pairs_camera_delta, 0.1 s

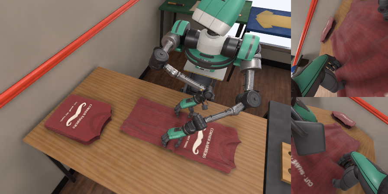R 238 116 1140, -2 76 65, -98 -13 12, 53, tips 15 14 124, 21 80 125, 5 84 125, -13 80 121, -27 82 109. L 145 259 1015, -11 85 51, 95 23 -19, 46, tips 14 -20 124, 20 -82 126, 4 -82 125, -12 -80 121, -28 -81 109. Base. Camera 1746, -3 -67 -74

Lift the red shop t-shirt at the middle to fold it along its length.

R: position x=+0 y=+2 z=+2 rotation rx=+0.3 ry=-0.3 rz=+0.2 grip=+1 thumb thumb_x=-1 thumb_y=-2 thumb_z=+0 index index_x=+0 index_y=+1 index_z=+0 middle middle_x=-1 middle_y=-3 middle_z=+1 ring ring_x=+0 ring_y=+3 ring_z=+0 little little_x=+0 little_y=+2 little_z=+0 | L: position x=+1 y=+5 z=+4 rotation rx=+0.2 ry=+0.3 rz=-0.3 grip=+5 thumb thumb_x=+1 thumb_y=+7 thumb_z=+1 index index_x=+1 index_y=+1 index_z=+0 middle middle_x=+0 middle_y=+0 middle_z=+0 ring ring_x=+0 ring_y=-2 ring_z=+0 little little_x=+0 little_y=-2 little_z=+0 | base forward=+0 left=+0 turn_left=+0.0
